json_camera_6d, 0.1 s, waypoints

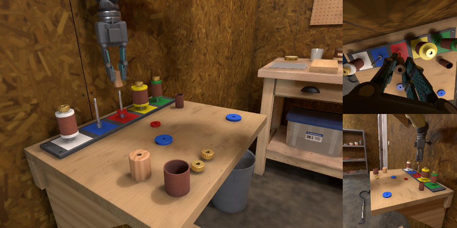R -166 -124 675, 4 93 38, 91 -19 37, 22. Base. Camera 1165, -4 -93 -37
{"arm": {"position": [-0.166, -0.124, 0.675], "rotation": [-0.413, -0.328, 0.849, 0.910, -0.186, 0.371], "gripper": 0.022}, "base": [0.000, 0.000, 0.000]}

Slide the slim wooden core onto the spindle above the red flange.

{"arm": {"position": [-0.164, -0.111, 0.681], "rotation": [-0.410, -0.327, 0.852, 0.911, -0.187, 0.367], "gripper": 0.013}, "base": [0.000, 0.000, 0.001]}
